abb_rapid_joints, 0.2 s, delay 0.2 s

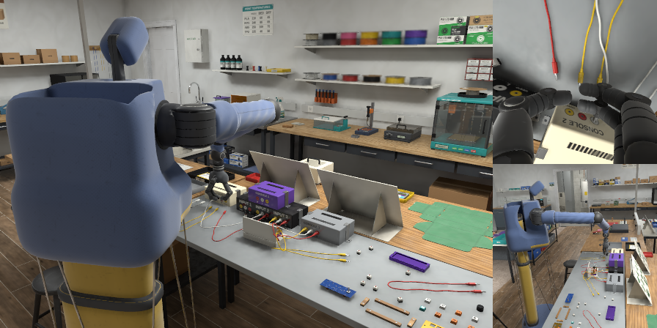R joints 87 19 -115 78 -64 3 70, 854 -86 60, 0 0 -100, 18 98 0, 9, tips 0 -16 156, 15 16 158, -15 16 158. Torso joints 900. Base. Camera -1071 -642 890, 93 19 -30, 20 -98 -1
MoveAbsJ [87.5,19.4,-115.1,77.8,-63.9,2.6,70.1], vmax, fine, tool0;
g_MoveTo 9.1;
Set_thumb [0.0,-15.9,155.7];
Set_index [15.2,15.7,158.5];
Set_middle [-15.2,15.6,158.4];
Set_torso [900.1];
Set_base [0.0,0.0,0.0];

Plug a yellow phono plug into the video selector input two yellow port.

MoveAbsJ [86.8,17.8,-114.4,74.8,-64.3,3.1,71.5], vmax, fine, tool0;
g_MoveTo 14.4;
Set_thumb [0.0,-19.1,158.4];
Set_index [15.2,17.3,160.1];
Set_middle [-15.2,18.2,160.0];
